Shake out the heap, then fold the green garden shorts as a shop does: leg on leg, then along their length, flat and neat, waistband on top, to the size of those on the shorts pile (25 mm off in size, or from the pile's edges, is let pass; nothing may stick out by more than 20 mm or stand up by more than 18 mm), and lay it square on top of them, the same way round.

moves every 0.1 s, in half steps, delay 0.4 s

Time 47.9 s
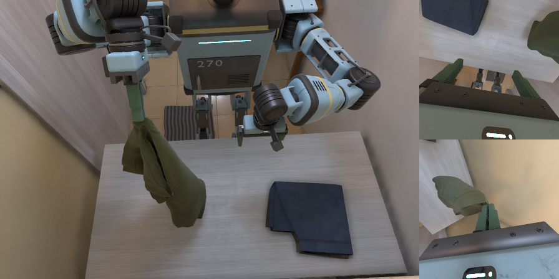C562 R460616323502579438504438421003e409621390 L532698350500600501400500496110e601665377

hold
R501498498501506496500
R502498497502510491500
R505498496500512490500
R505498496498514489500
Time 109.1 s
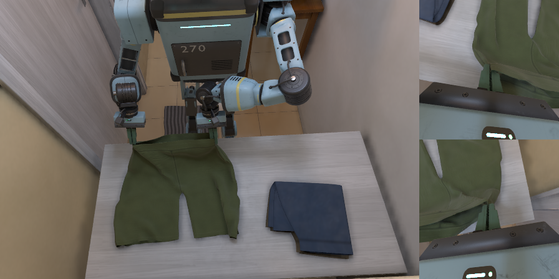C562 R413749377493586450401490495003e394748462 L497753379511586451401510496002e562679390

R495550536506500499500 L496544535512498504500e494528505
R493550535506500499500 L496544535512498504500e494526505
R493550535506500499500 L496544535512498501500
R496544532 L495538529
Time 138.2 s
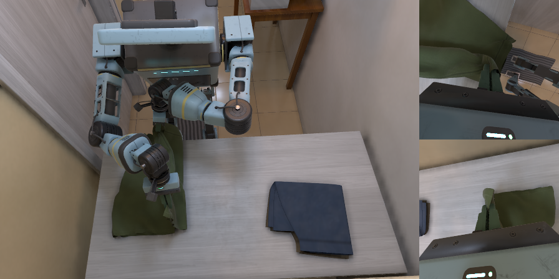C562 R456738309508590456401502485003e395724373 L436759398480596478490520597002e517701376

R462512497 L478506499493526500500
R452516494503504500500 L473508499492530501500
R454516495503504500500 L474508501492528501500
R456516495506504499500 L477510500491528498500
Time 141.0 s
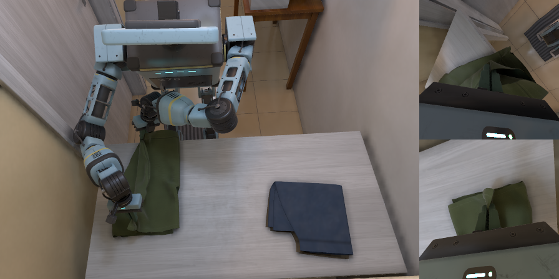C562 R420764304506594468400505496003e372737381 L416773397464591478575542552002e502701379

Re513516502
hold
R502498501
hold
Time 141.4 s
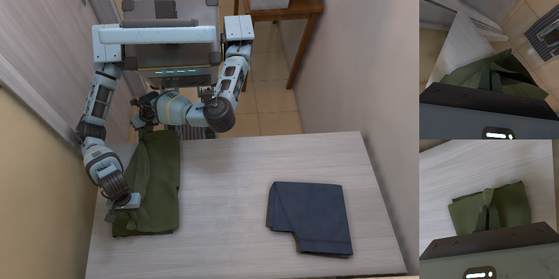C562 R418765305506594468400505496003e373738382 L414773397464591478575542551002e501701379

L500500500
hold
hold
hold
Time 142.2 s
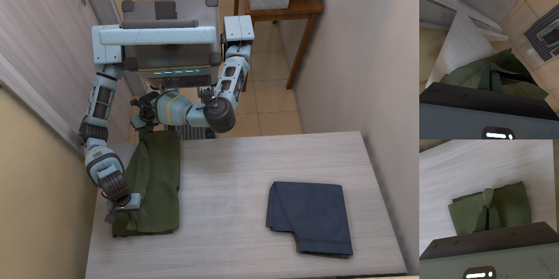C562 R419764304507594468400506496003e375740382 L415773397464591478575542552002e502701379

R480528497508502516500 L493516500492520494500e490516503
R478528499508502516500 L492516501492520494500e497528500
R478528499509500514500 L492516501492520497500e493524502
R478528499508500513500 L493516500491520496500e496524502
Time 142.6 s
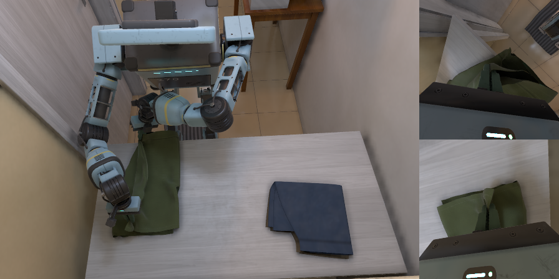C562 R415770304499596473400498496003e376740381 L413776397464591477582542540002e500701379

R478526499508502513500 L493518500492520494500e499528502
R477528497508502516500 L492516501491520496500e495522504
R478528496508500516500 L490516500491520496500e495522504
R481524498508500513500 L493516500492520494500e498528503
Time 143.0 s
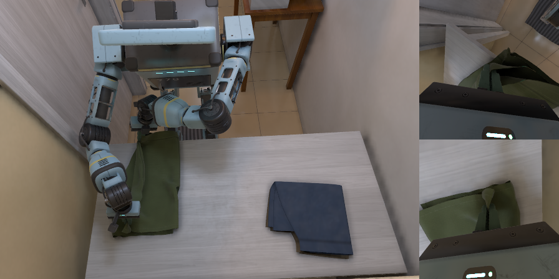C562 R410776304488597479401487496003e378739380 L411780397464591477588541524002e498705380

R487516500504500508500 L496510499495512496500e502520501
hold
hold
hold
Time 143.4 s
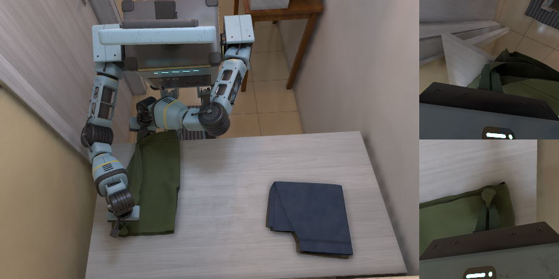C562 R406781303478596484403477496003e381737379 L410783397465591477592539510002e497711380

R498500499502500501517
R496500499502500501538
L500500500500502500500
R496498499500500500523
R494498498500500503500
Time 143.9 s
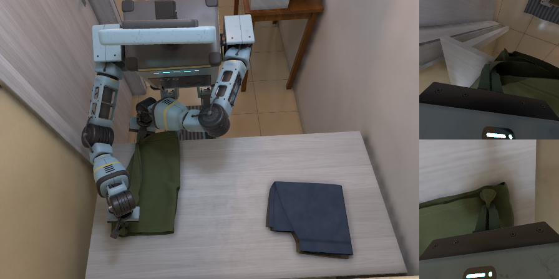C562 R404783303475596486403474495004e382737379 L409784397465591477593537505002e497713381

R490498500500500507500
R483496500499500512500
R473492499498500516500
R468492499500500517500
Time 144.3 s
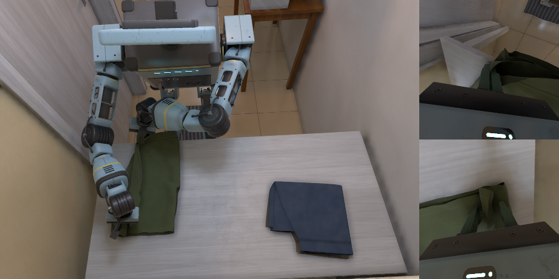C562 R404783303475596487404474495046e382737378 L409784397465591477593537504002e497713381

R468492499500500517500
R470492497500500517500
R477490497499500514500
R507478490493498502500
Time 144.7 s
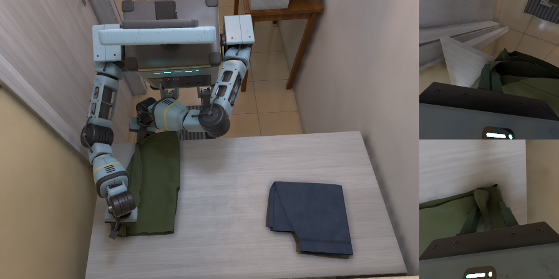C562 R400782303467593486406466495046e381736378 L409784397465591477593537504002e497713381

R542466481489496492500
R559458479488496486500
R561458479486494485500
R560458477485494484500
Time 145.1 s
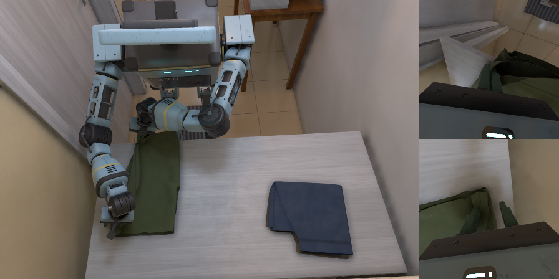C562 R393780302456589486411455496046e381735378 L409784397465591477593537504002e497713381

R559458479486494485500
R557456478488494483500
R556460479489494484500
R534476488492498491500
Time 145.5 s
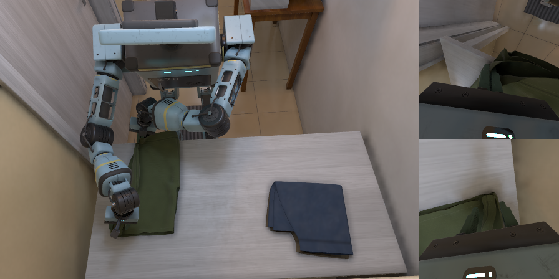C562 R404771298464590476408462496046e384733376 L409784397465591477593537504002e497713381

R511492496
hold
hold
R500500500
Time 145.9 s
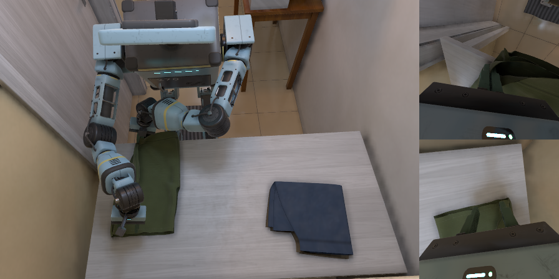C562 R415763294475591467404472495046e388730375 L409784397465591477593537504002e497713381

hold
L503502502
L511506506
L512506507500500500510
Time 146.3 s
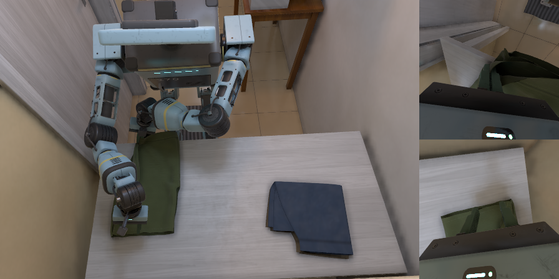C562 R418761293477591464403474496046e389730374 L409784397465591477593537504002e497713381

L508504503500500500507
hold
hold
hold
hold
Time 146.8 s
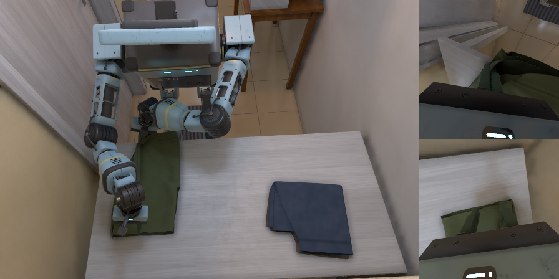C562 R418761293477591464403474496046e389730374 L411785398464591477593537504005e498714380

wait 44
L499500502500500500507
hold
hold
hold
L503494502
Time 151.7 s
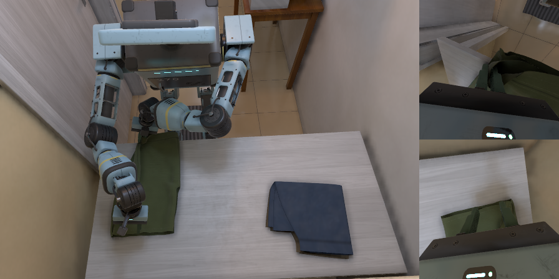C562 R418761293477591464404474496046e389730374 L411785398465591477593537504008e498714380

L507482508
L512474511
L510472513
L510472513
L510474513
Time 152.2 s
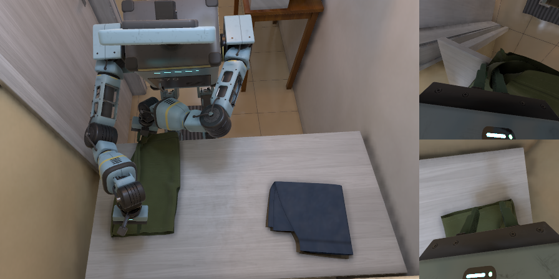C562 R418761293477591465403474496046e389730374 L411785399465591477593537504015e498714380

L516476509503492500505
L524480501504482501500
L531484496507474500504
L531484496509472502500
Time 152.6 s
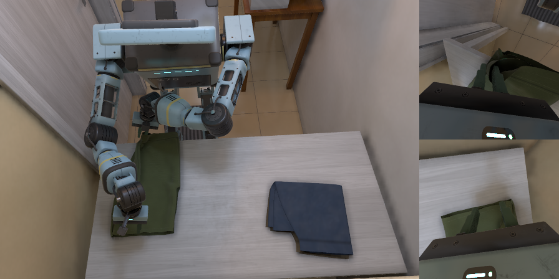C562 R418761293477591464403474496046e389730374 L414779401464591477593537504015e500710380

L531484496509472502505
L532484497509472502500
L532484494509470502504
L531484496509470502500
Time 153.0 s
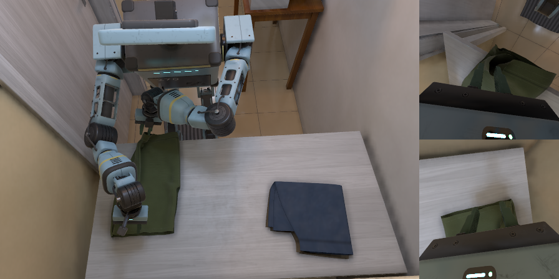C562 R418761293477591464403474496046e389730374 L419774402467591476591537516024e503709379

L531482496509472502504
L532484497508472499500
L534484495508472499505
L531484496509472502500
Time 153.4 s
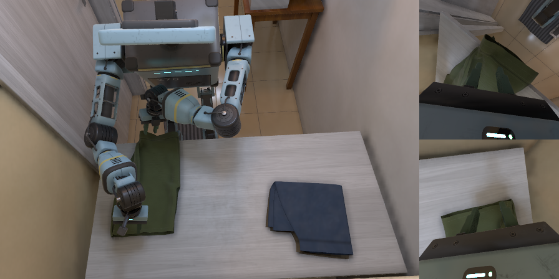C562 R418761293477591464403474496046e389730374 L425771401470592475586537535033e508709377

L531484496509472502504e525492497
L532484497507472500500
L532482497507472500505
L532484497509472502500
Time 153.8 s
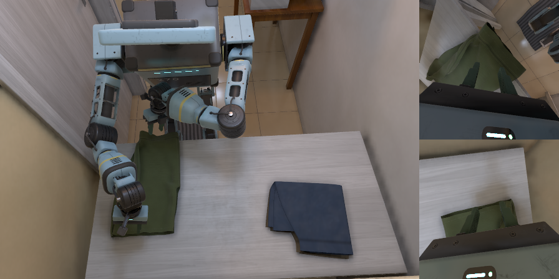C562 R418761293477591464403474496046e389730374 L433767400476594475574534558042e513709377

L532484497509472502504
L532484497509472502500
L524488498507478500500
L511494498503488500500
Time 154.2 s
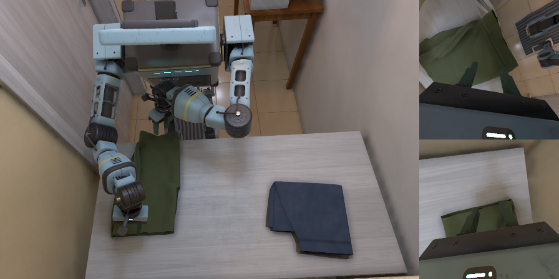C562 R418761293477591464403474496046e389730374 L440763400480595476560531574051e518708376

hold
hold
hold
hold
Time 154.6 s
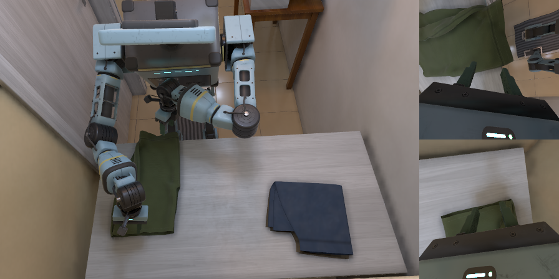C562 R418761293477591464404474496046e389730374 L446760399484596478543527586055e524708376

B496500500
B484501500
B469502500
B456503500
B449503500
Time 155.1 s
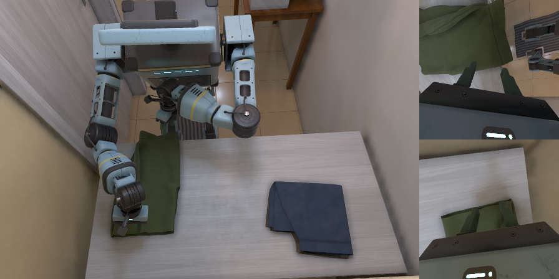C562 R418761293477591465404474496046e389730374 L446759399484596478542527587055e524708376

B449503500
B457503500
B471502500
B488501500
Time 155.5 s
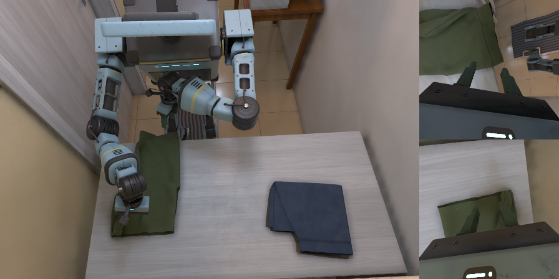C562 R418762304477591465404474496046e389730386 L447760410484596478542526587055e524708388

hold
hold
hold
hold
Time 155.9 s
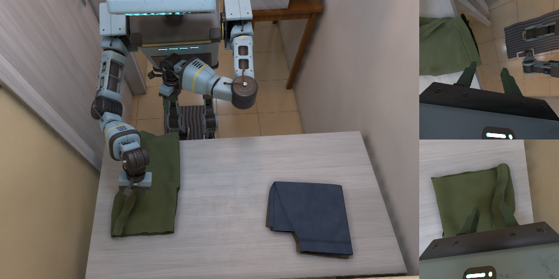C562 R419761324477590464404474496046e389730405 L447759431484596478542527587055e524708407

hold
hold
hold
R500494500 L500496500
